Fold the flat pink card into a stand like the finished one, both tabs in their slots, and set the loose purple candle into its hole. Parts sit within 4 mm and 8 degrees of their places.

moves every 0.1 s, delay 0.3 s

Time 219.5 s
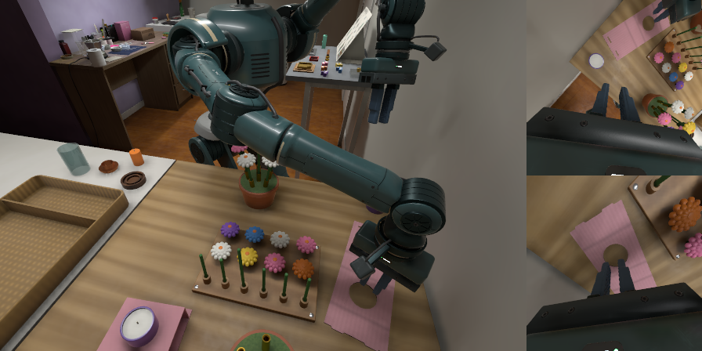C540 R553615309500600500426500568015e490548348 L567568379497596471416482449020e569492467

hold
hold
hold
R500513503 L500500502498495502497
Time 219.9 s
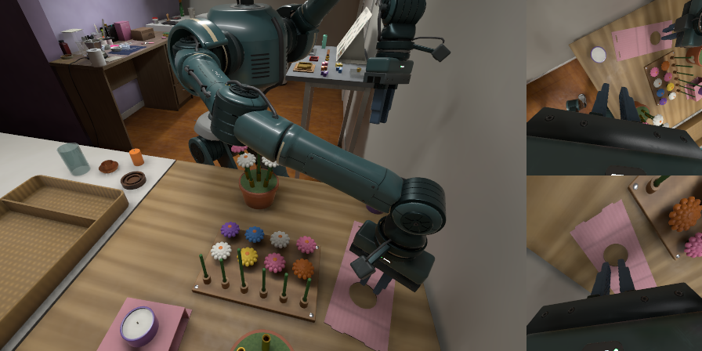C540 R553615309500600500426500568015e490548348 L567568379497596471422480441020e568492466

R500525505 L501501503496489504500
R500527505 L502502504495485506500
R501520502 L501502504495484507500
R500516500 L501501505495483507500
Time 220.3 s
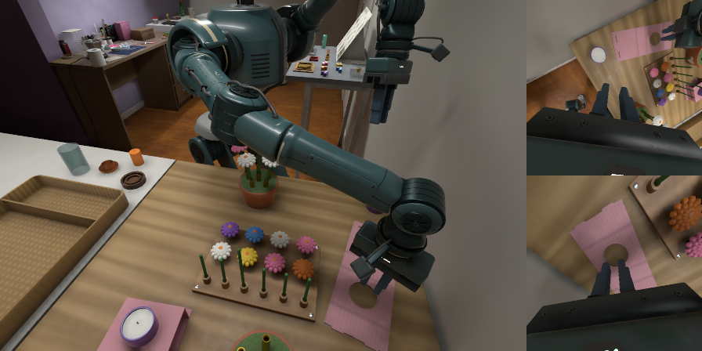C540 R553618309500600500426500568015e490551348 L567568380497595469425477438017e568491468

R500512500500500500520 L502501505494483507500
L502502504494484508500
R500503500 L502502504495484508500
L502503504495484508500
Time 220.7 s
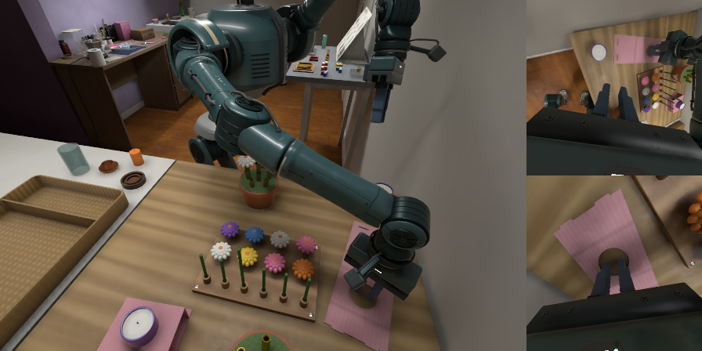C540 R553627310500600500426500568015e492555349 L568569382496592462445466424017e568488472

L502502504495484509500
R500500499 L501502504494484510500
R500496499 L502502504494485510500
R500482499 L502502504495485510500
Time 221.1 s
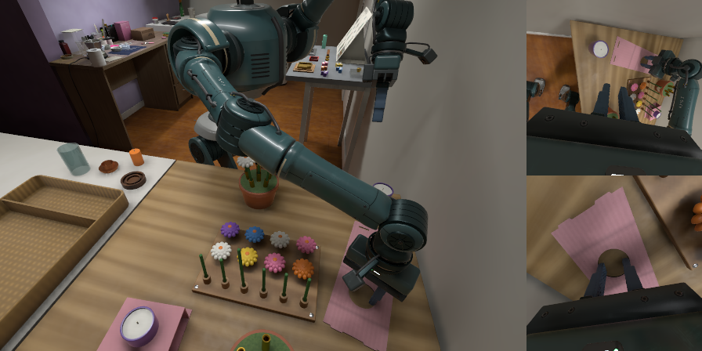C540 R553627310500600500426500568030e492555349 L569569384495588453469454417017e568486476

R500468500500499500500 L501501504495485510500
R499462501500495500500 L501502505495485510500
R498467502500491500500 L501502504495486511500
R497478503500487500500 L502502504495486512500
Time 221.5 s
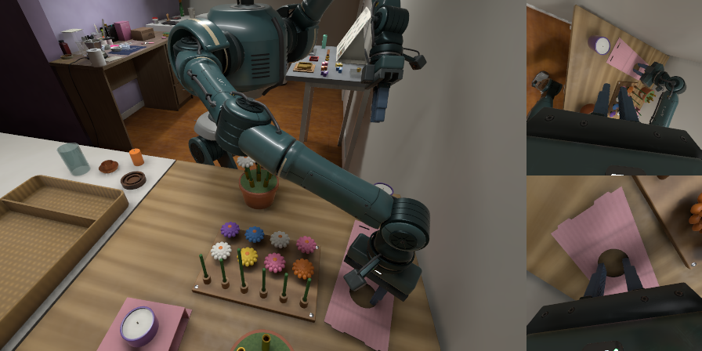C540 R553622310500600500426500568030e490551348 L570570385494583445497445417017e568485480

R497489504500483500500 L502502505495486512500
R496496504501482500500 L501502505494486512500
R496496504501482500500 L501501504494486512500
R496496505500482500500 L502501504495487512500
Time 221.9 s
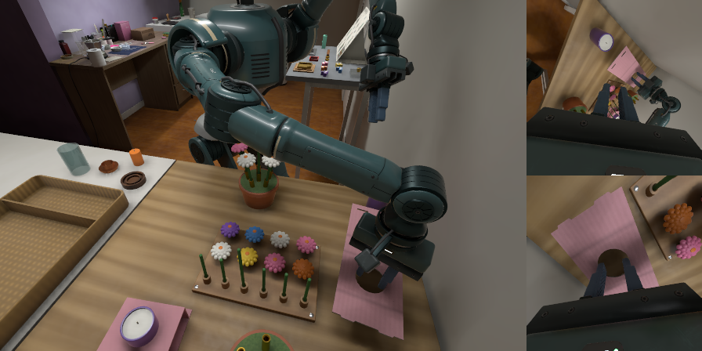C540 R552610311500600500415500552030e486546346 L570571388493577437527441424017e571485483

R496496505500482500500 L502502504495487513500
R496497505500482500500 L501502504495488514500
R496497504500482500500 L501502504495488514500
R496496504501482500500 L501501505495488513500
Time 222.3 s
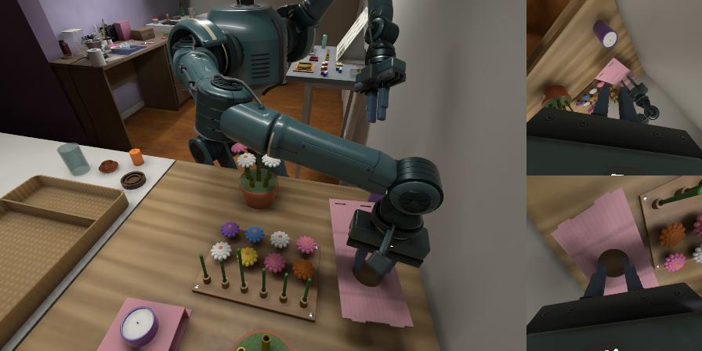C540 R550608313500600500404500528030e483544345 L571572389492571430552443437017e575486487

R496496504501482500500 L501501505495488514500
R495496504500482500500 L502501504495489515500
R496497505500482500500e495494498 L502502504495489515500
R496496505500482500500 L502502505495489515500
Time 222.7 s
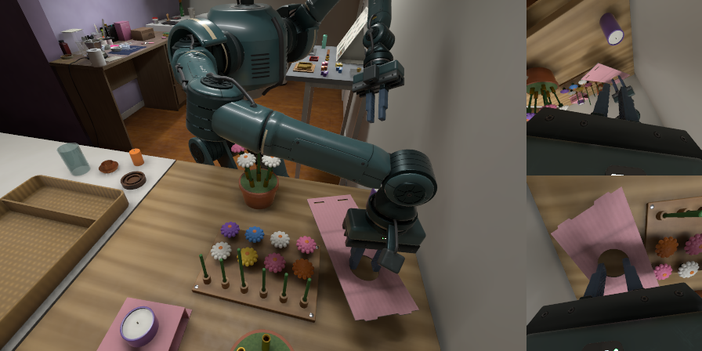C540 R549607315500600500400500504030e480544344 L571573391492565424571451450017e581490491

R496496504500483500500 L501501505495490515500
R495496504501482500500 L502501504495490515500
R496497504501482500500 L502501504495490515500
R496497504500482500500 L502502505495491516500
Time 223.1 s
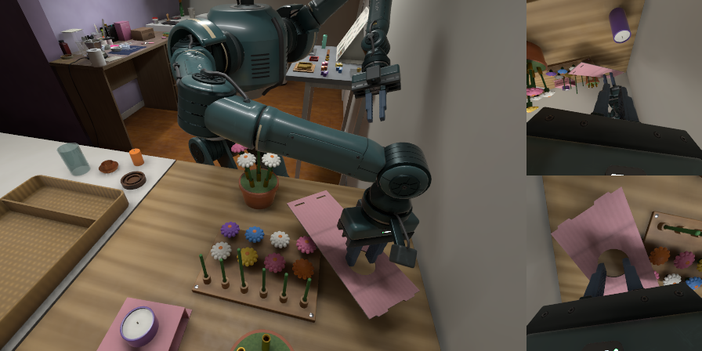C540 R547606317500600500402500478030e477542343 L572573393491558419588466466017e589497497

R496496505500482500500 L502501504494491516500
R496496505500482500500 L502501504494491516500
R496496504500482500500 L502501505495492517500
R495496504501482500500 L502501505495493517500e512528517
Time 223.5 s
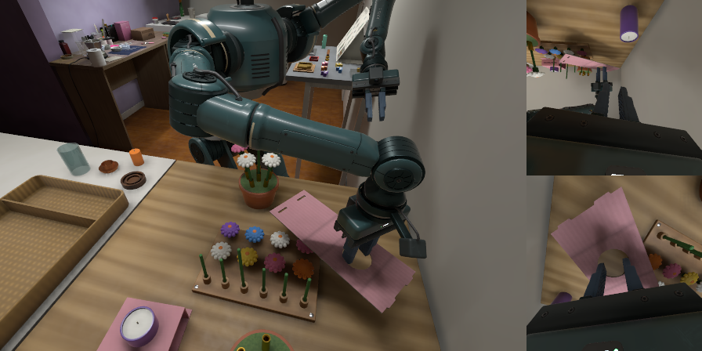C540 R545604319500600500412500453031e474541342 L573574395490550414597486481017e597508504

R496496504501483500500 L501502504495493517500
R497497504500485500500 L501502504495493517500
R497498503500488500500 L502501505495493517500
R498499502500493500500 L502501504495494515500
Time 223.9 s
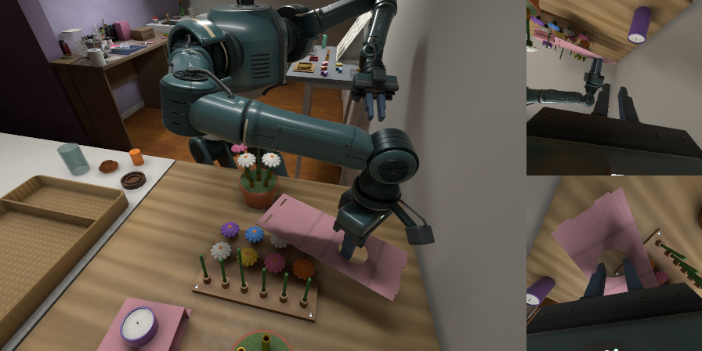C540 R543602321500600500428500431031e472540342 L574575397489541410599510493017e602520511

L501501503496496511500
L501501502498498506500
hold
hold
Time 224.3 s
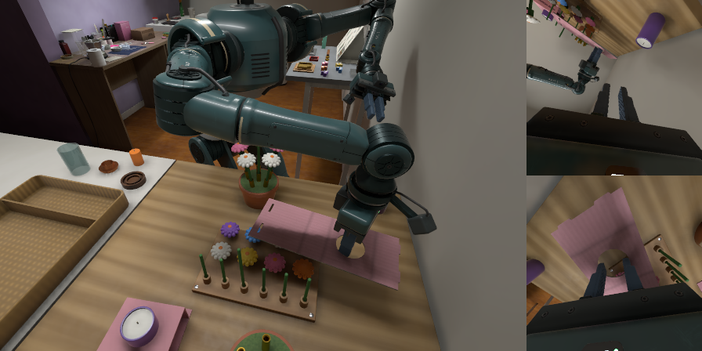C540 R542602322500600500439500421031e470540342 L574576399490533406594534501017e605533516

L500500500500500500500
hold
B496499500
B488496501
R499499500 B479492503
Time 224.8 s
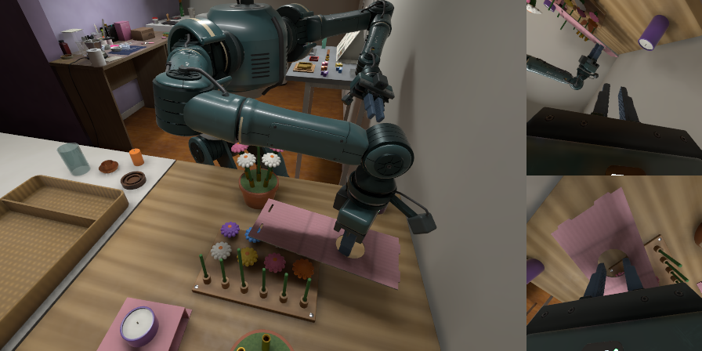C540 R542602322500600500438500421031e470540342 L574576399490532406593536502017e605534517

L498499500 B471488504
B463485505
B457483506
B450481507
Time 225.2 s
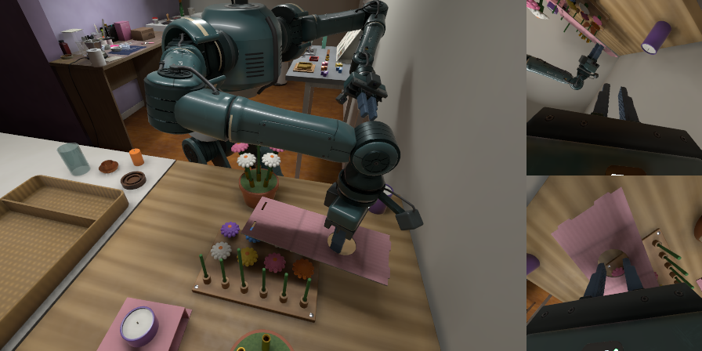C540 R536602325500600500439500421031e463540344 L567576402490532406593536502017e597534520

B445479508
B440476508
B438475509
B436474509
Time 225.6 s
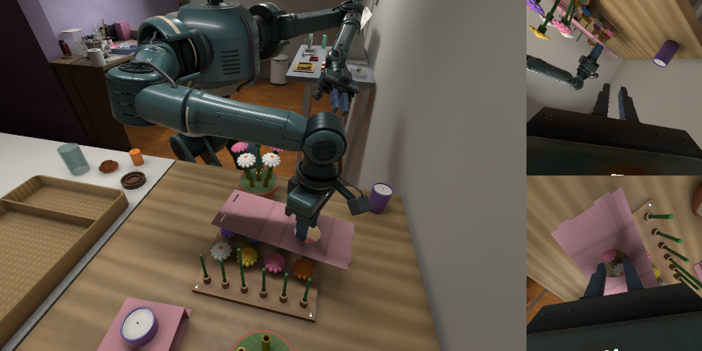C540 R515602334500600500441500419031e445540350 L544576412492532406593536505017e575534529

B435474509
B434474509
B434474509
B437475509
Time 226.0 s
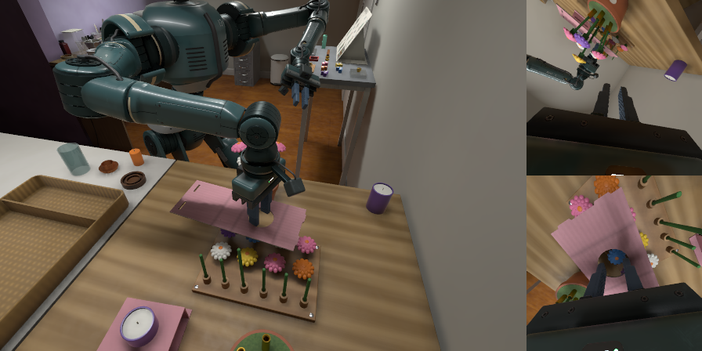C540 R490602343500600500443500418031e420540358 L517576422495532405593536507017e545534540

B441477508
B445478508
B451480507
B456483506
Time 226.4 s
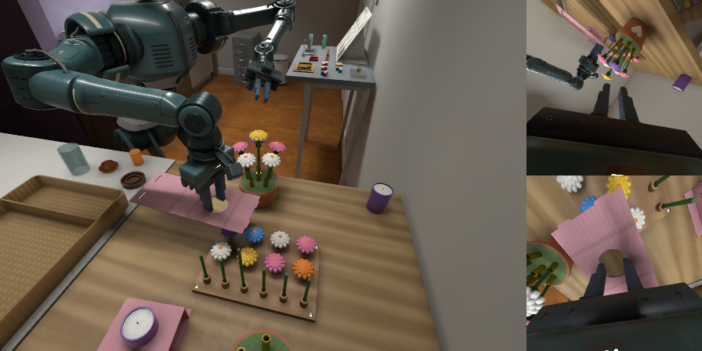C540 R468602351500600500445500417031e395540365 L494576430497532405593536509017e515534550

B463486505
B471489504
B479492503
B487495502
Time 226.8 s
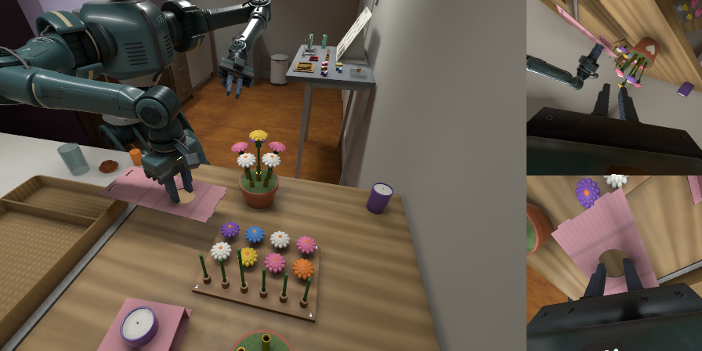C540 R449602358500600500447500415031e377540370 L473576437499532405593536511017e494534557

hold
hold
hold
hold
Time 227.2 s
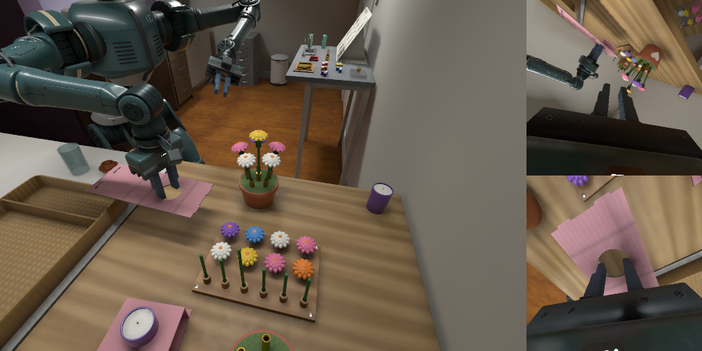C540 R445602359500600500447500415031e371540371 L468576439500532405593536512017e487534559

hold
hold
hold
R499497515500496500500 L502504498498498505503
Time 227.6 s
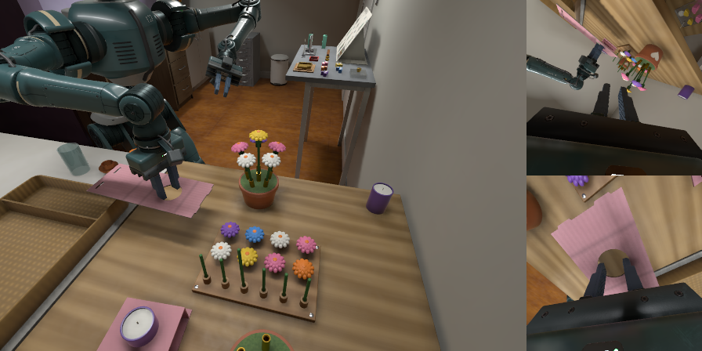C540 R445602359500600500447500415031e372540371 L469576439499532405593536512017e487534559

R497494530500491500500 L505508497497497510500
R496491541500488500500 L507511496496496514500
R496491545500487500500 L507511495495496515500
R501497546500488500500 L507512494494496516500
R507504546501490500500 L508513494494495516500
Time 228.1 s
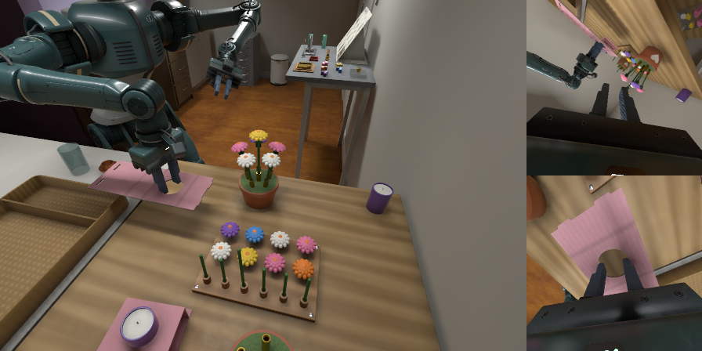C540 R445600367500600500454500411031e370539371 L470578438499530405588545513020e488541560

R514512544501492500500 L508513495495496516500
R518517541501494500500e528502511 L508513494495497516500
R520519540500495500500e532504514 L508513494495497517500
R521519540500495500500 L507513495495497517500
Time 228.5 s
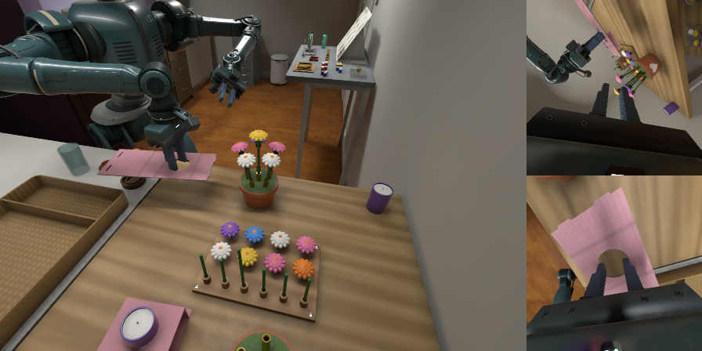C540 R448601389500600500471500404031e375539372 L473584435499522403572568515020e487557560

R520520538501495500500 L507512495494497516500
R519520531 L508512495494497516500
R519522518 L508513494495497517500
R518524505500502500500 L508513494495498517500
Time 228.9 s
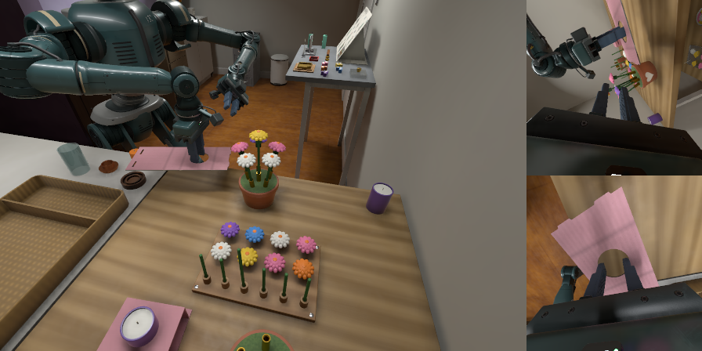C540 R457609405500600500478500402031e389542378 L476590432499515401553584512020e484571560

R517525498500504500500 L507513494495499517500
R516523496500504499500 L507513495495499516500
R511519497 L508513495495498516500
R505514498500501500500 L507513495495499516500
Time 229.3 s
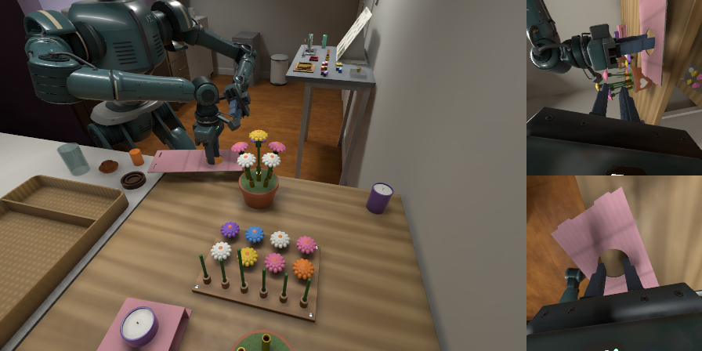C540 R464618409500600500477500403030e397548383 L479595430499509400532594509020e479582559

R502510499 L506511496495500514500
R501509500 L505508497496500510500
R501506500 L503505498498499506500
L501502499
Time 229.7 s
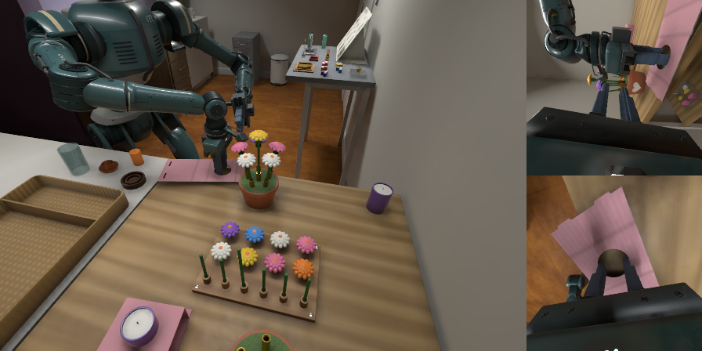C540 R468625408500600500474500404030e399552386 L482600427499503400509600503020e474591556

L500500499500500501500
hold
hold
hold
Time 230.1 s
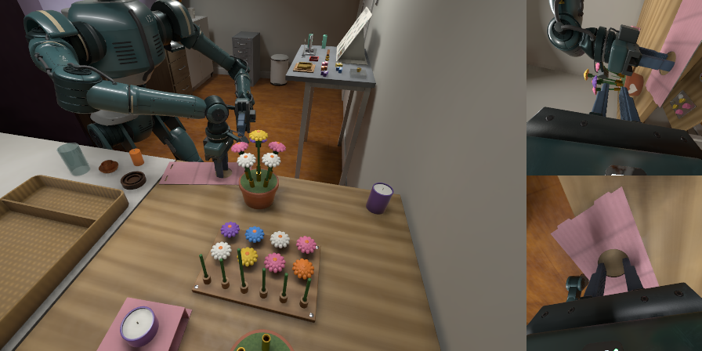C540 R469627408500600500473500404030e400553386 L483602427499500400501600500020e473593555

R500501500
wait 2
R500500500500500500490
R500499500500500500490
R500497500500500500490
R500494500500500500491 L500503501
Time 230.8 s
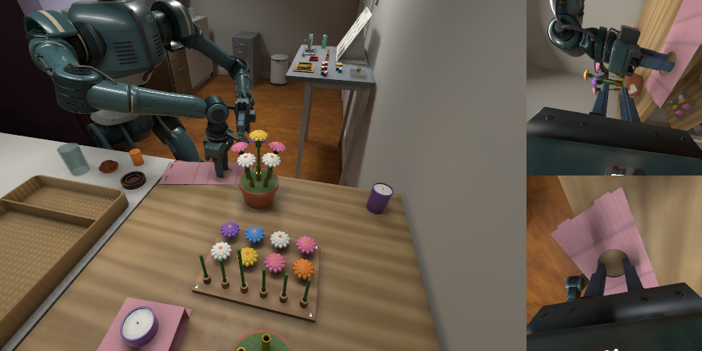C540 R469627408500600500473500404022e400553386 L483602427499500400501600500020e473593555

R500487500 L502517502
R498482500 L504533502
R486486499500498500500 L506545503e481523493
R471495499501495500500 L506549503
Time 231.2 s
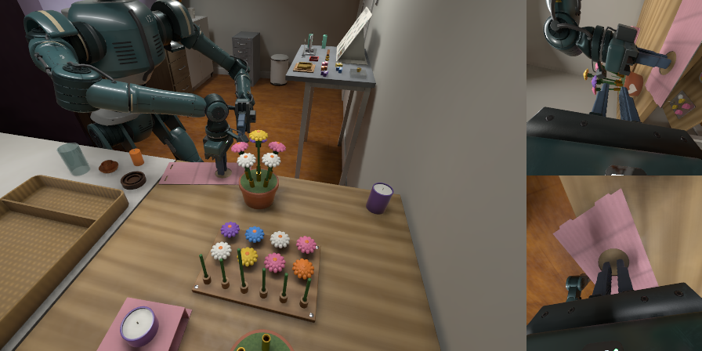C540 R469623408500600500473500404011e400551386 L483606427499500400500600500020e472594555

R460500499501493500500 L505545499
R454500499500492500500 L504535494
R452500499500491500500e465491479 L503522487
R452500499500491500500e465492481 L501511481
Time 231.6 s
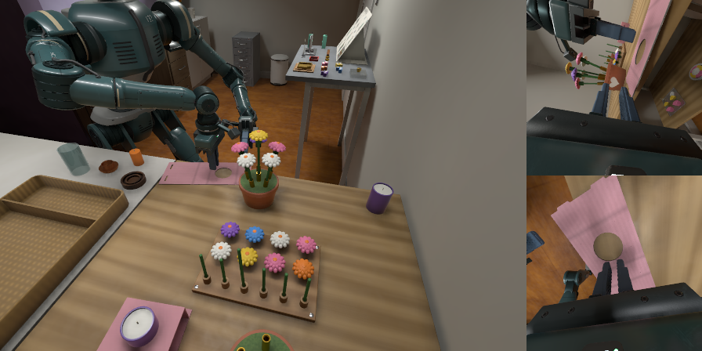C540 R458621408500600500479500402011e391548379 L485623427499500400501600500020e464603551

R452500499500491500500 L501504478
R452500498500492501500 L501501480500500500480
R455500498500492501500 L500500488
R459501499500493501500
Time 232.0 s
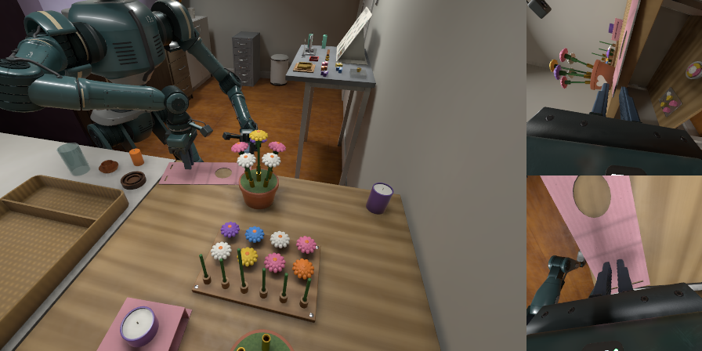C540 R438621409501600500492500400011e375546372 L486629420499500400501600500020e462605542

R472507500500495501500
R486513500
R495514500
R499510500
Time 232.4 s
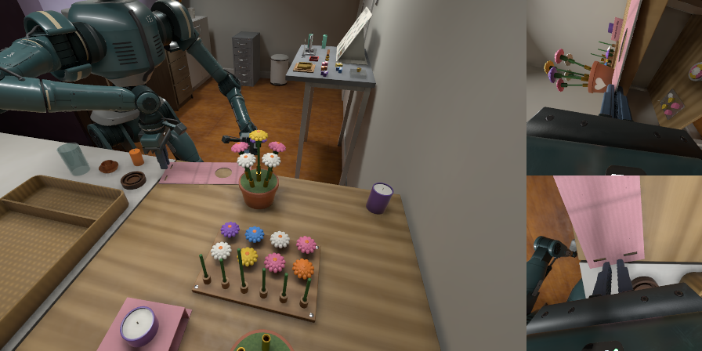C540 R420623409500600500503500400011e362546369 L486629417499500400501600500002e462605539

R500507500
R501506500
hold
hold
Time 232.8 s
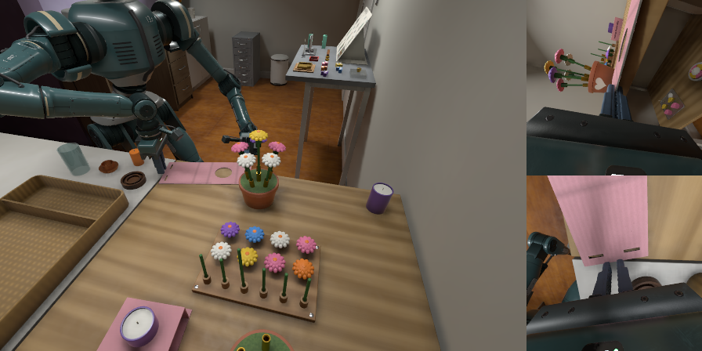C540 R420627409500600500503500400011e361548369 L486630417499500400501600500002e462605539

R500503500
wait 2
R500504500 L501497500500500493500
R500505500 L501493500500500485500
L501492500500500480500
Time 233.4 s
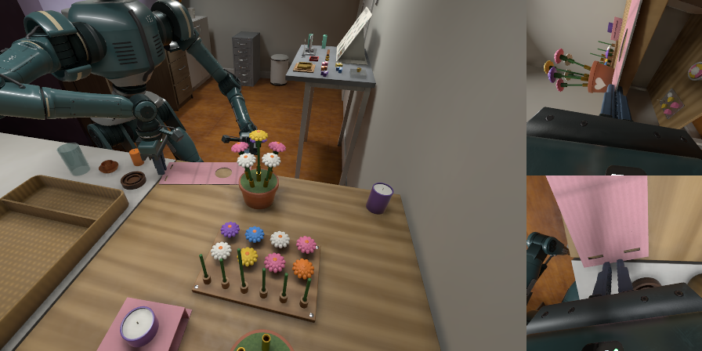C540 R420627409500600500503500400011e362548369 L486630417499500400501600500002e463605539

L500492500500500480500
R500506500 L500492500500500480500
L499492500500500480500
L499491500500500480500
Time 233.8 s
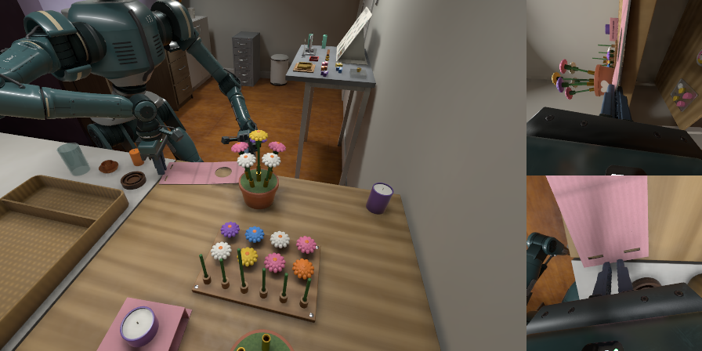C540 R420627409500600500503500400011e361548369 L485626417499501400526597500002e463605540

L499491500500499481500
L498491500500499480500
L498491500500500480500
L497490500500500480500
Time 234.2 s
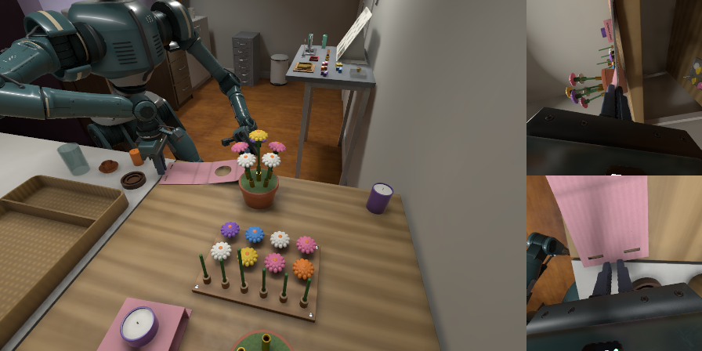C540 R420627409500600500503500400011e362548369 L484622417499501400552586500002e463605542

L497490500500500480500
L496491500500500481500
L496492499500500481500
L495491499500500480500
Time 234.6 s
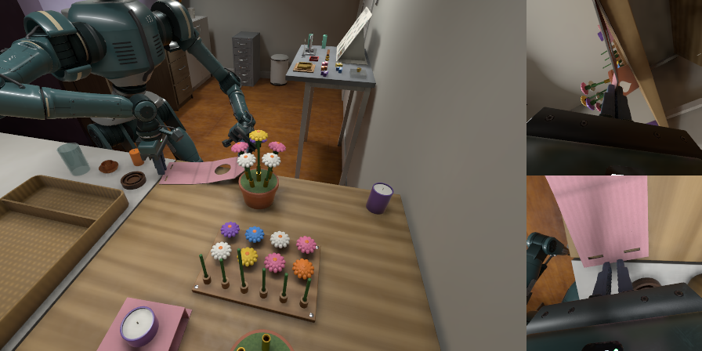C540 R420627409500600500503500400011e362548369 L483618417499501400574567500002e463605543

L494491499500500480500
L493491499500500480500
L493491499500500480500
R500506500501500500500 L493492499500500481500
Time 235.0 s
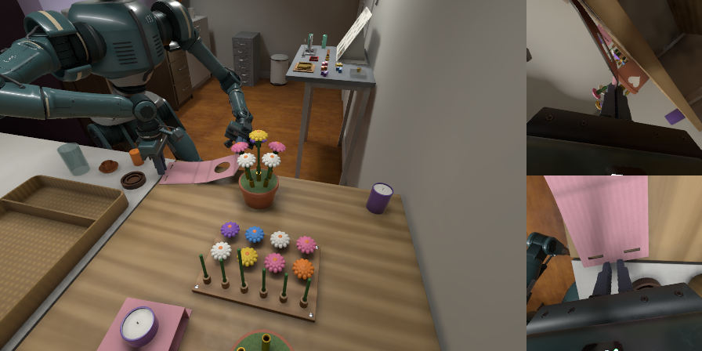C540 R420627409500600499503499400011e362548369 L481615417499501400590544500002e464604544

L492492499499500481500
L491492499499500481500
L491492499499501480500
L491492499500501480500
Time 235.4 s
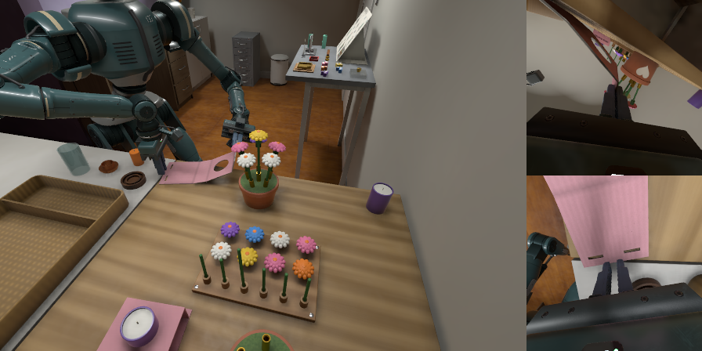C540 R420627409501600500503500400011e361548369 L478611418500501400599516500002e464604546

L490493499500500481500
L490494499499500481500
L490495499500501481500
L490494499500501480500
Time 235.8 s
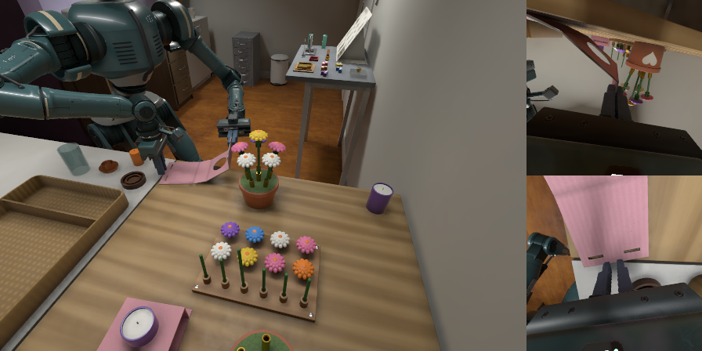C540 R420627409501600500503500400011e361548369 L474608418500501400599487500002e466602547

L489494499500501481500
L489494499500501481500
L488494499500501481500
R500505500500500501500 L488495499500501481500
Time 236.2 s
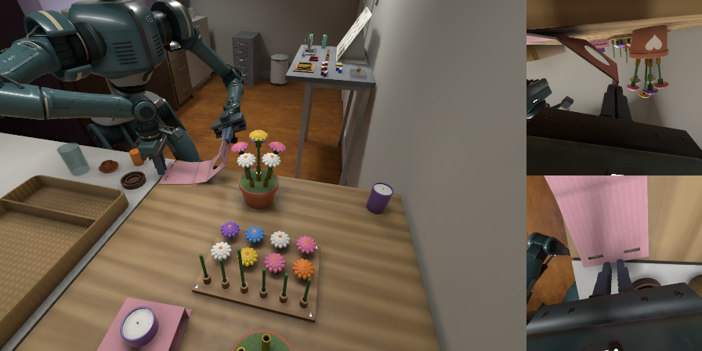C540 R420627409501600500503500400011e361548369 L470606418500501400592460499002e467601547

L487495498500501481500
L487496498500501480500e508491498
L487496498500501480500e508489497
L488497499500501480500e508489496
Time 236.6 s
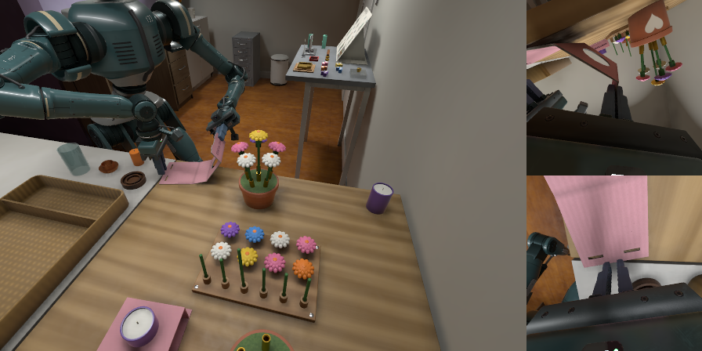C540 R420627409500600500503500400011e361548369 L465604418500501400577436499002e471596547

L487498499500501481500e508490496
L487499499500501481500e507492495
L486499498500501481500e506493494
L486499498500501481500e505493494
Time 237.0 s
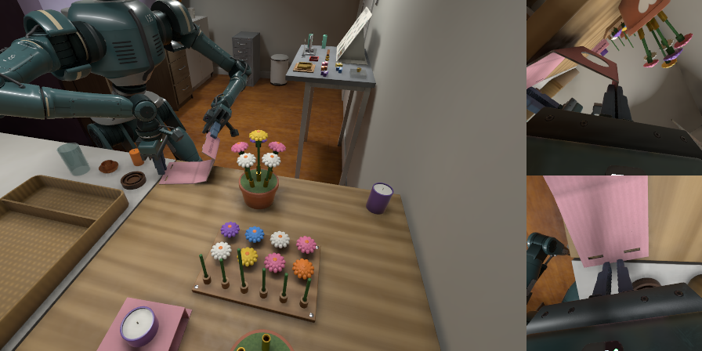C540 R420627409500600500503500400011e362548369 L460603418500501400555417499002e476591545

L486500498500501481500e504494494
L486500499500501480500e504494493
L486502499500501480500e504495493
L487503499500501481500
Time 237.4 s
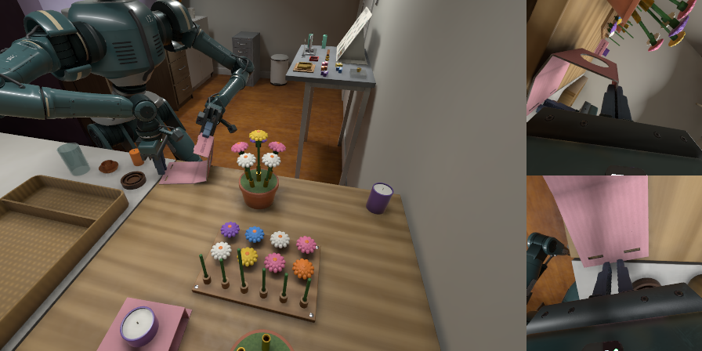C540 R420627409501600500503500400011e361548369 L455603418500501400530405499002e478587542

L488503499500501482500
L493501499500501489500
hold
hold
